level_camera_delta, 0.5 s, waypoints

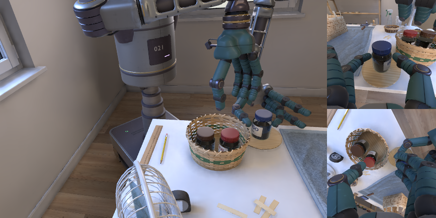R 216 430 737, 0 99 -16, 75 11 65, 108, tips 0 -71 232, 37 67 234, 0 65 234, -37 66 234. L 345 568 766, -11 19 -98, -99 0 11, 74, tips 0 54 231, 37 -158 212, 0 -48 234, -37 -163 208. Camera 632, -4 53 85, 100 8 0

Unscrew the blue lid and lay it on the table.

R585518511512540493482t500510500i500491500m500491500r500491500 L500500500500500500479t500497501i500494494m500500501r500499499
